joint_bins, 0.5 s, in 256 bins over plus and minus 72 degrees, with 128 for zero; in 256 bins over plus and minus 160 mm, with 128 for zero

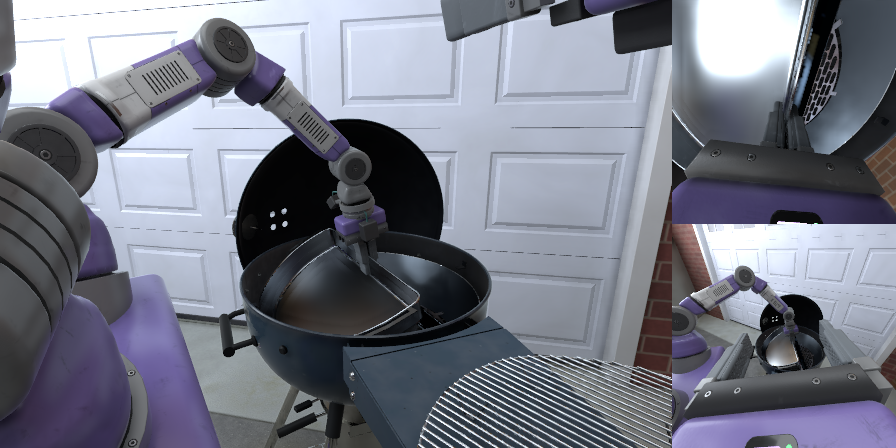R joints 16 5 -15 109 61 95 44, 380 -197 1099, 21 97 -9, 96 -19 20, 94. L joints 22 53 8 83 -39 34 -84, 559 307 674, 18 -1 -98, 98 -8 18, 8. Torso joints 88. Camera 115 -429 1050, 43 85 -31, 89 -46 -3

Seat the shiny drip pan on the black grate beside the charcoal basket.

128 128 128 128 128 128 128 255 128 145 127 111 130 142 124 1 128
